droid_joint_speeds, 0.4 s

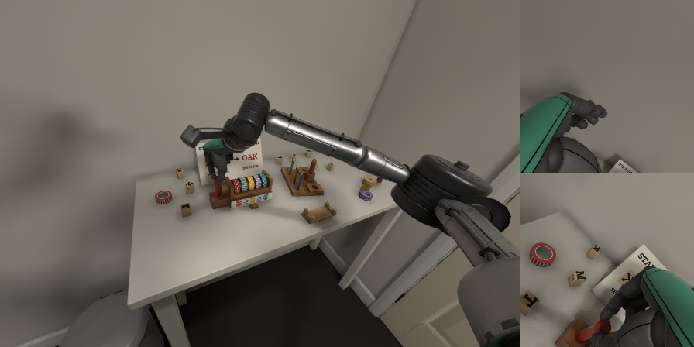R joints 98 49 -74 107 62 -73 44, 597 -129 92, 3 0 -100, 97 25 3, 6, tips 15 33 124, 16 62 126, 6 45 63, -10 43 56, -22 42 51. L joints 110 51 -40 134 64 -93 139, 454 80 413, 55 -78 -31, -80 -60 9, 96, tips 15 12 123, 21 -106 124, 4 -106 125, -13 -107 122, -28 -104 102. Torso joints 148. Base. Head -25 21. Camera 198 -39 384, 73 -40 -55, -41 -91 11

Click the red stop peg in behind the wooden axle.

[0.03, -0.01, 0.01, 0.01, 0.00, -0.05, 0.00, 0.82, -0.001, -0.027, 0.001, 0.000, 0.025, 0.001, 0.000, 0.000, 0.005, -0.001, -0.002, 0.005, -0.002, 0.002, 0.006, 0.00, 0.00, 0.00, 0.00, 0.00, 0.00, 0.00, 0.00, 0.000, 0.000, 0.000, 0.000, 0.000, 0.000, 0.000, 0.000, 0.000, 0.000, 0.000, 0.000, 0.000, 0.000, 0.000, 0.000, 0.000, 0.000, 0.000, 0.00, 0.00]
